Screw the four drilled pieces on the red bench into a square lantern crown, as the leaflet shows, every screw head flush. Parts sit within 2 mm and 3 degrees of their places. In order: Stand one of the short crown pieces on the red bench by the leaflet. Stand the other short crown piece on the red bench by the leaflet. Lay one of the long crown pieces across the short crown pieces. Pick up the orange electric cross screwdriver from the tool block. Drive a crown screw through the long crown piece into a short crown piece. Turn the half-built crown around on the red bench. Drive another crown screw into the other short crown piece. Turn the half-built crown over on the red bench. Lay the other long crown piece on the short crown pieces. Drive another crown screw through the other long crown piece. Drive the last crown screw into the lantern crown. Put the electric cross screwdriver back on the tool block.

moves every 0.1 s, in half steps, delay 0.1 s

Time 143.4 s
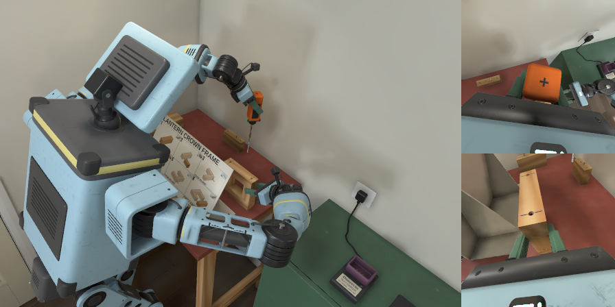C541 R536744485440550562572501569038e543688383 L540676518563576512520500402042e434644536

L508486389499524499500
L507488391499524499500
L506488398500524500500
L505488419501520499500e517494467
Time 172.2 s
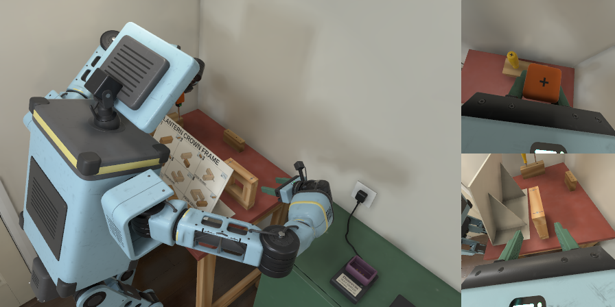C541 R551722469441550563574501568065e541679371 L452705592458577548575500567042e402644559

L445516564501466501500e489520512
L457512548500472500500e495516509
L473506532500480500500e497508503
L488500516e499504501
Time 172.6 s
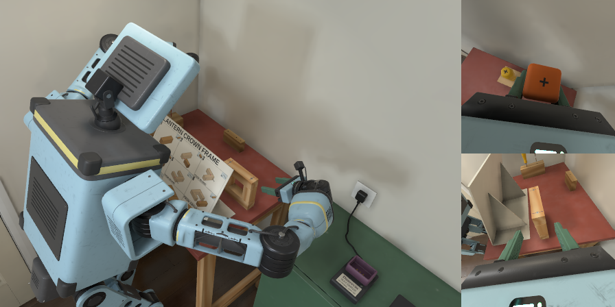C541 R550722469441550563573501568065e541679371 L441708605447577536556500583042e398649562

L496500504500498500500e501502501
hold
hold
L503512497
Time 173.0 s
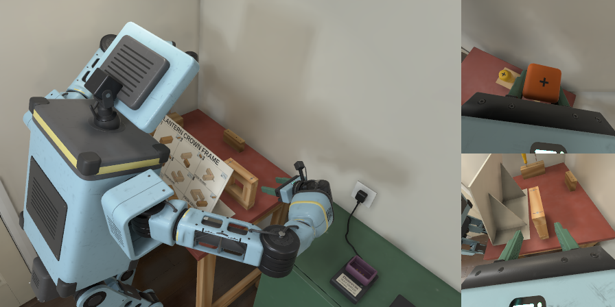C541 R550722469441550563573501568065e541679371 L440708606447577535555500583042e398650562

L503524497
L503528497501500501500
L501526499
L501538499
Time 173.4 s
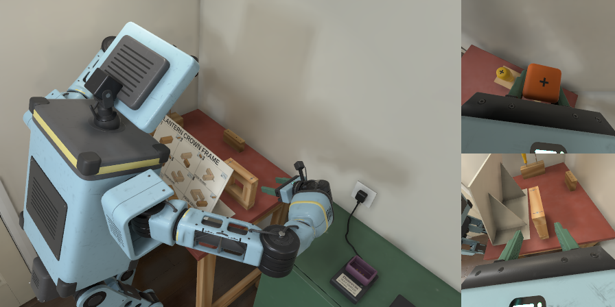C541 R550722469441550563573501568065e541679371 L441713606447577536555499584042e399651563

L500550500
L500554500
L500548500
L501534499
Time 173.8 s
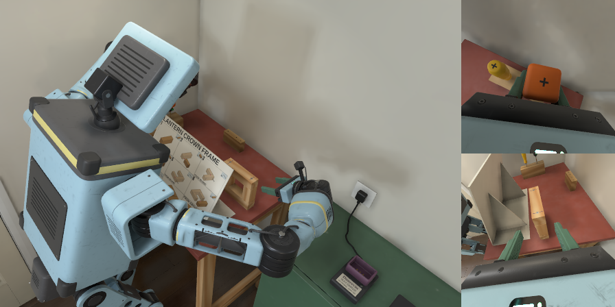C541 R550722469441550563573501568065e541679371 L441724606446577536555500584042e401656564

L499520499
L499508499
hold
hold
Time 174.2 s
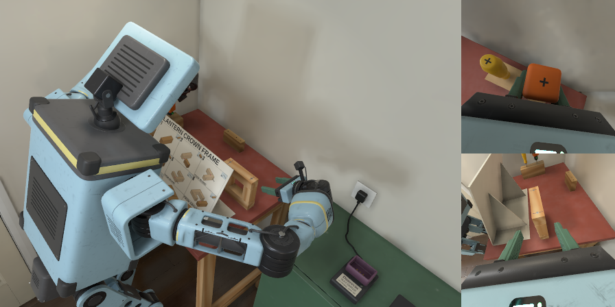C541 R550722469441550563573501568065e541679371 L441728606447577536555499584042e401659564

L500500500500500500522
hold
hold
hold
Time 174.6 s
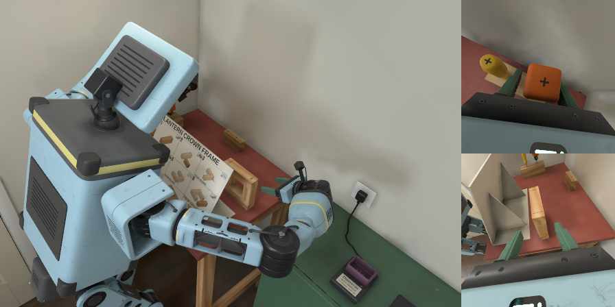C541 R550722469441550563573501568065e541679371 L441728606447577536555499584064e401659564

R500500500 L503498497
L512482490
L528460482
L543438472
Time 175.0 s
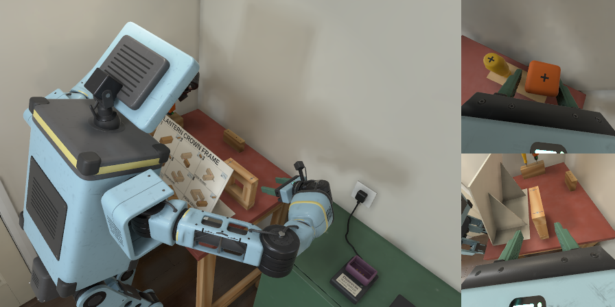C541 R550722469441550563573501568065e541679371 L442725604447577536555499584064e402658564

L551422466
L549412466
L544414470
L531430479
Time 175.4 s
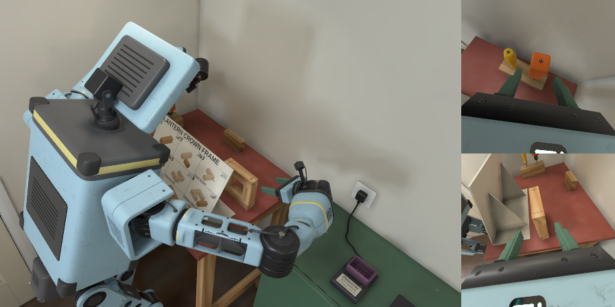C541 R550722469441550563573501568065e541679371 L454706597447577536555499583064e410650558

L518450487
L508474494
hold
hold
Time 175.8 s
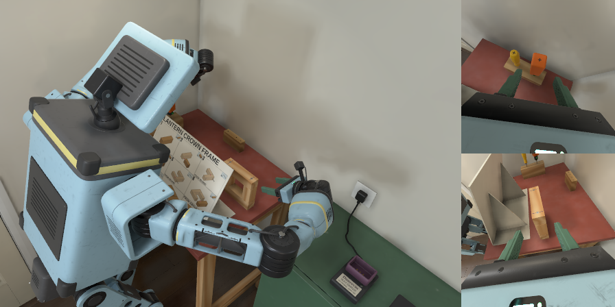C541 R550722469441550563573501568065e541679371 L456699595447577536555499583064e412648556

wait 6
L500498500
hold
hold
hold
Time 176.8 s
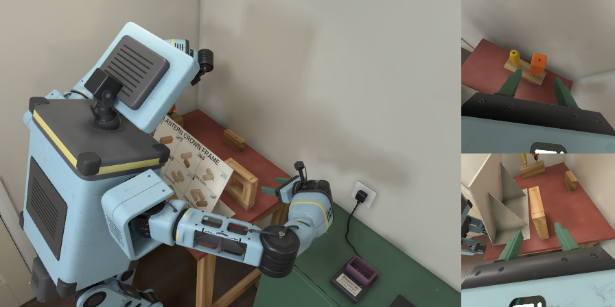C541 R550722469441550563573501568065e541679371 L456699595447577536555499584064e412648556

hold
hold
hold
hold
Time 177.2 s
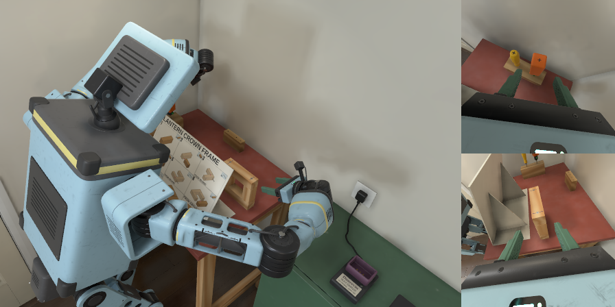C541 R550722469441550563573501568065e541679371 L456699595447577536555499583064e412648556

done
